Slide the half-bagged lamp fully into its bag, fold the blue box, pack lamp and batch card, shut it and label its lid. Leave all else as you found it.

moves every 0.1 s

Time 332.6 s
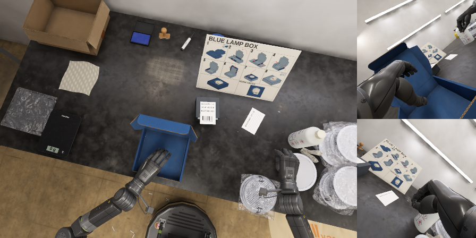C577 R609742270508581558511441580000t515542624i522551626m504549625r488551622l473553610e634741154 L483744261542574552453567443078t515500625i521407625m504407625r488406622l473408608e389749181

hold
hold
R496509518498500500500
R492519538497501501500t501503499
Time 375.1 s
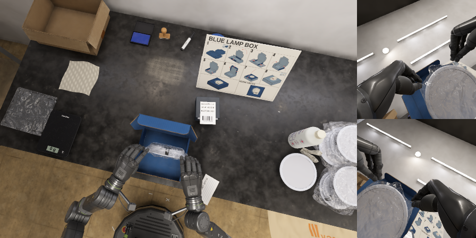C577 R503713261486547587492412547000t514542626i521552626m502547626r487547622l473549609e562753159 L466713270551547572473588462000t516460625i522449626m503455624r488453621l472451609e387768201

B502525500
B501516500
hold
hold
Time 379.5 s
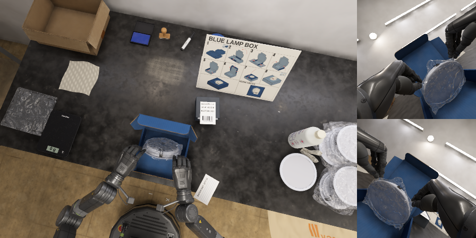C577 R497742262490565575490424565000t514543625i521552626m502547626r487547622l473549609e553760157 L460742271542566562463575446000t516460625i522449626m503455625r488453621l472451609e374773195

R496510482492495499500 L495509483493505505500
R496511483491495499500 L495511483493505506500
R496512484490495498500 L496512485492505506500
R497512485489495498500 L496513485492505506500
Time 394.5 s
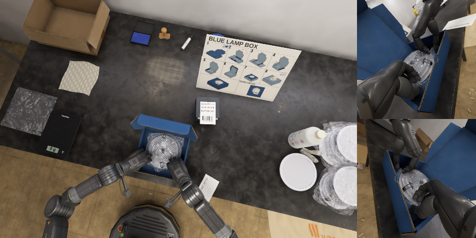C577 R493772253492599514448484584014t515532624i521562625m504561624r487561621l472564609e559740166 L460772261514599509417517447014t515468624i521439626m504439624r488438621l472436609e369757210

R497496498m500505503 L502495497m500491504
R497489497499500500500l501500500 L501488496
R497482498 L501482497500500500500
R498480498501501501500m499500500 L500480497m500498501
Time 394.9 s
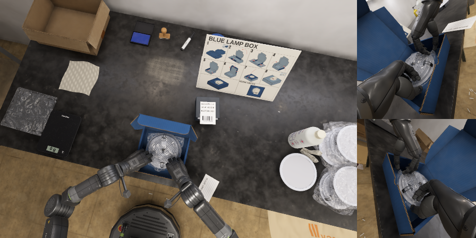C577 R493769253492599513448484584016t515532624i521561625m504565627r487561621l473564609e559739167 L461769260514599509417516447018t515468624i521439626m504431628r488438621l472436609e370756211

R498479497m500497498 L499479497501499499500m500505499
R499480497502502501500m500496498 L499479497501498499500m500507498
R500479498502502501500 L499480498501498498500m500507498
R500481498502502501500 L499481498501498498500
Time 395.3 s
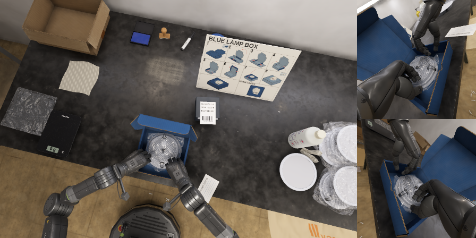C577 R492762252491598516450482584015t515532624i521561625m504562625r487561621l473564609e560736167 L460762260515598510418518446016t515468624i521439626m504436626r488438621l472436609e370753212

R500481498501502501500 L499481498501498498500
R499481498501502501500 L499480498501498498500
R499485498501502500500 L499486499
R499493498501501500500 L499493499
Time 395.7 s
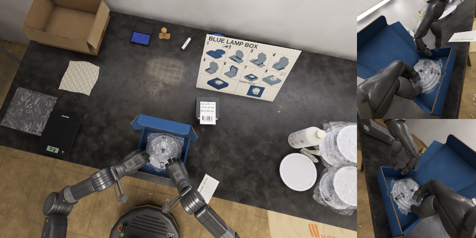C577 R492754252490598518452480585014t515532624i521561625m504561625r487561621l473564609e561734168 L460754259517598512420521444014t515468624i521439626m504439626r488438621l472436609e370751213

hold
hold
hold
R514496489507501503500t500496500i500505500m500505500r500505500l500504500 L493490500502496499500t500505500i500495500m500495500r500495500l500495500
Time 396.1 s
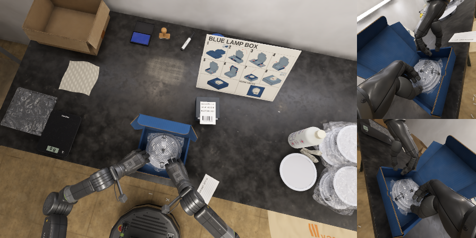C577 R492754252490598518453479586014t515532624i521561625m504561625r487561621l473564609e561734168 L460754259517598511420521444014t515468624i521439626m504439626r488438621l472436609e370751214

R528494479514502507500t500492500i500508500m500508500r500508500l500508500 L486482502503492498500t500510500i500490500m500490500r500490500l500490500
R538492472519502509500e534504434 L482475503503490497500t500512500i500488500m500488500r500490500l500489500
R536492471519502510500 L482475502502490497500r500491500l500491500
R536494471519502510500 L481476505503490497500
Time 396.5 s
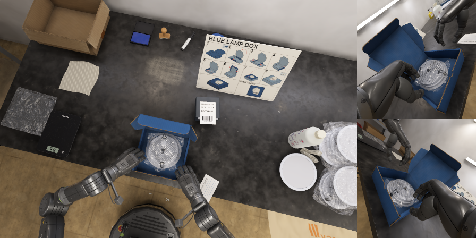C577 R505751244480590539458456580029t515525624i521569625m504569625r487569621l473572609e572735146 L455746260519597517428526436037t515479624i521427626m504427626r488428621l472425609e367749213

R533497472518502509500 L482478506503490497500
R529500474516502507500 L485481508502491497500
R522503476513502506500 L488484507501493498500
R519505477511502506500 L489487508501494498500
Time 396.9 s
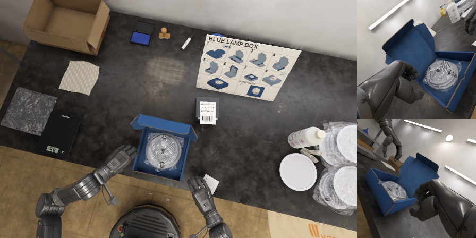C577 R516751234473576558466436569030t515524624i521569625m504569625r487569621l473572609e578732123 L449739263520595522437530429040t515481624i521426626m504426626r487425621l472423609e364747214

R515506478510502505500 L491488507502495498500
R512508479508502504500 L492489507502496498500
R510510480507501503500 L493490507501497499500
R510510481506501502500 L493491508501496499500
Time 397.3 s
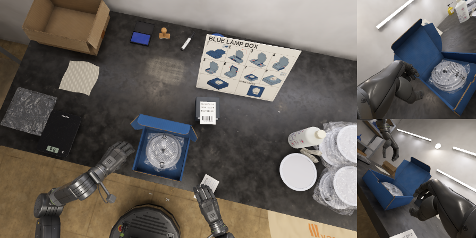C577 R522753227470567568472426561030t515524624i521569625m504569625r487569621l473572609e576735109 L446734267521594525442533426040t515481624i521426626m504426626r487425621l472423609e363745214

R511510481506502502500 L494491508501496499500
R512511478508502503500e484523467 L494490509501496498500
R516514472510503504500e478526460 L493488512501496498500
R519518467511503505500e473526457 L491487515502495498500
